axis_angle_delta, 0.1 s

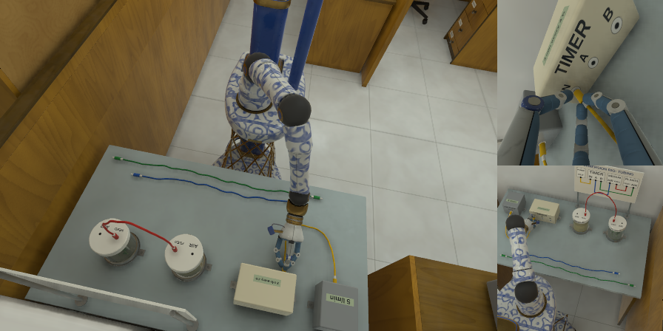R 678 235 45, 87 -1 -50, -50 0 -87, 15, tips 0 -21 146, 9 8 147, -9 9 147. Base. Camera 951 82 1102, -52 -4 -85, -19 98 7

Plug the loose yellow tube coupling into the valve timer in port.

position: 1.6 -0.1 0.5; rotation: -0.10 -1.00 0.01 1.2; gripper: 0.0; thumb: 0.0 -0.1 0.0; index: -1.1 -0.5 -0.5; middle: 0.9 -0.6 -0.5
base: 0.0 0.0 0.0
